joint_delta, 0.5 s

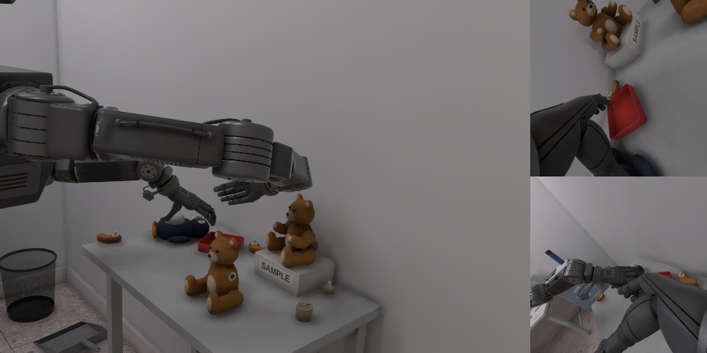R joints 84 48 -105 72 -17 67 173, 513 -156 236, -68 67 -29, 73 61 -30, 81, tips 13 -11 103, 18 85 105, 3 89 106, -11 90 102, -24 87 86. L joints 46 22 -58 85 35 -58 -3, 590 41 73, 20 17 -97, -64 77 0, 81, tips 12 31 89, 18 -110 90, 3 -111 91, -11 -111 88, -26 -104 71. Torso joints 752. Base. Camera -273 -941 562, 75 62 -25, 65 -76 6

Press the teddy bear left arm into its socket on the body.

R499498500497500501500500t500500501i500503498m500500500r501500500l500501499 L501500500497502501498500t500500500i500501500m500500500r500500500l500499499 B536558401
